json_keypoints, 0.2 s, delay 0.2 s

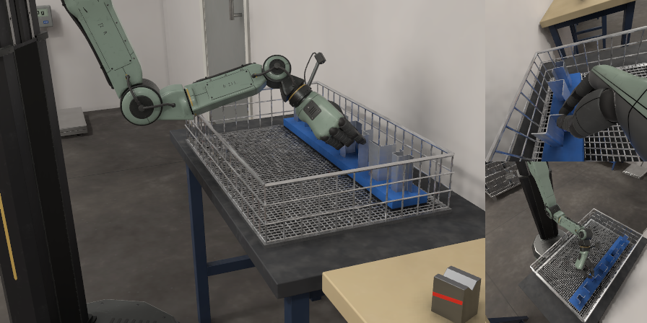R 720 120 123, 68 35 -65, 29 -94 -19, 0, tips 20 48 148, 23 65 150, 8 54 76, -13 51 67. Base. Camera 709 -1371 644, -17 92 -36, 98 17 -4
{"arm": {"points": [638.7, 78.8, 201.7, 716.8, 129.7, 125.4, 722.6, 111.0, 121.5], "thumb": [20.0, 47.8, 148.1], "index": [23.0, 65.1, 149.8], "middle": [7.9, 54.1, 75.9], "ring": [-13.4, 51.4, 67.0]}, "base": [0.0, 0.0, 0.000]}

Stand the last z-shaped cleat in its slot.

{"arm": {"points": [638.6, 78.8, 204.8, 716.6, 129.8, 128.5, 722.5, 111.0, 124.6], "thumb": [20.2, 43.0, 148.2], "index": [22.4, 70.3, 149.8], "middle": [7.9, 53.6, 76.5], "ring": [-13.5, 51.5, 66.9]}, "base": [0.2, 0.0, 0.000]}
